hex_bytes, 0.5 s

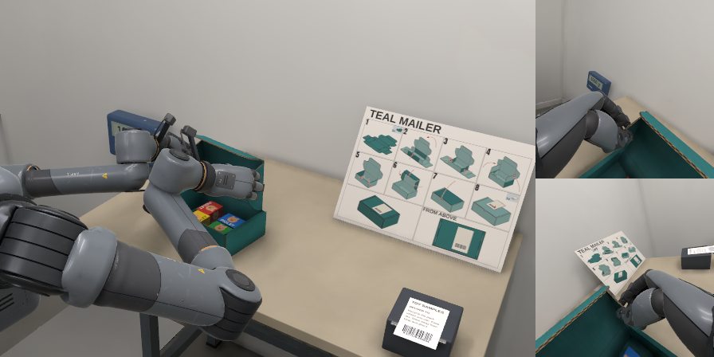R -18 636 1154, 22 57 79, 97 -2 -25, 0, tips 19 43 123, 25 61 126, 6 57 123, -13 53 121. L -158 636 1282, 72 58 37, 46 0 -89, 0, tips 18 -41 123, 24 -57 126, 6 -55 124, -13 -49 120. Base. Camera 801, 2 48 88, 100 -5 0

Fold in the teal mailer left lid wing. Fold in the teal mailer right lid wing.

7F77F27FE8FE804763FFF8008008008008008008008008008008008008008138038F281374AFFF8008008008008008008008008008008008008008007FD
